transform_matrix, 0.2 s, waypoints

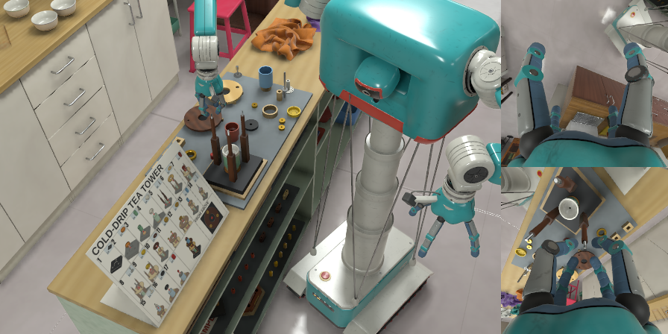R 397 -373 1087, 1 -3 -100, 29 -96 3, 30, tips 0 -22 125, 23 0 125, 0 21 125, -23 0 125. L 405 399 1213, 0 0 -100, 0 -100 0, 126, tips 0 73 123, 73 0 123, 0 -73 123, -73 0 123. Base. Camera 1105 620 2118, -44 -52 -73, -73 69 -5
right matrix: 0.958 0.285 0.009 0.397 0.285 -0.958 -0.032 -0.373 0.000 0.033 -0.999 1.087; gripper: 0.030; thumb: 0.000 -0.022 0.125; index: 0.023 0.000 0.125; middle: 0.000 0.021 0.125; ring: -0.023 0.000 0.125
left matrix: 1.000 0.001 -0.003 0.405 0.001 -1.000 0.000 0.399 -0.003 0.000 -1.000 1.213; gripper: 0.126; thumb: 0.000 0.073 0.123; index: 0.073 0.000 0.123; middle: 0.000 -0.073 0.123; ring: -0.073 0.000 0.123
base: 0.000 0.000 0.000

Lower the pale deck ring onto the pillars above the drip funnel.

right gripper: 0.110; thumb: 0.000 -0.065 0.125; index: 0.084 0.000 0.117; middle: 0.000 0.068 0.125; ring: -0.084 0.000 0.117
left matrix: 1.000 0.001 -0.004 0.405 0.001 -1.000 0.000 0.399 -0.004 0.000 -1.000 1.213
